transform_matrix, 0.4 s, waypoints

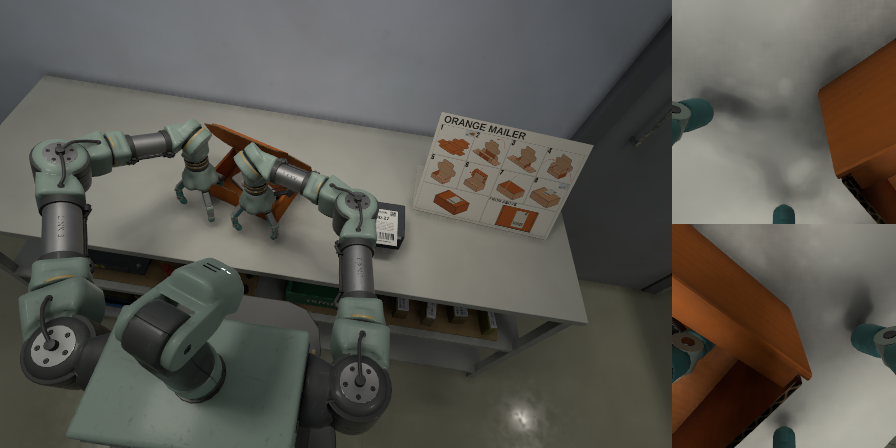R 511 62 821, -7 0 -100, -99 12 7, 100, tips 0 -58 147, 50 29 147, -50 29 147. L 551 230 823, -10 3 -99, 89 -45 -10, 104, tips 0 60 147, 52 -30 147, -52 -30 147. Base. Camera -68 -142 1754, 55 -1 -84, 12 -99 9
right matrix: -0.125 -0.990 -0.070 0.511 -0.992 0.125 0.003 0.062 0.006 0.070 -0.998 0.821; gripper: 0.100; thumb: 0.000 -0.058 0.147; index: 0.050 0.029 0.147; middle: -0.050 0.029 0.147
left matrix: 0.447 0.889 -0.099 0.551 0.894 -0.446 0.027 0.230 -0.021 -0.101 -0.995 0.823; gripper: 0.104; thumb: 0.000 0.060 0.147; index: 0.052 -0.030 0.147; middle: -0.052 -0.030 0.147
base: 0.000 0.000 0.000

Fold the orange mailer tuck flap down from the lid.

right matrix: -0.122 -0.990 -0.071 0.492 -0.993 0.122 0.003 0.047 0.006 0.071 -0.997 0.829; gripper: 0.101; thumb: 0.000 -0.059 0.147; index: 0.051 0.029 0.147; middle: -0.051 0.029 0.147
left matrix: 0.447 0.887 -0.118 0.547 0.894 -0.446 0.033 0.231 -0.023 -0.120 -0.993 0.834; gripper: 0.109; thumb: 0.000 0.064 0.146; index: 0.053 -0.030 0.147; middle: -0.052 -0.030 0.146
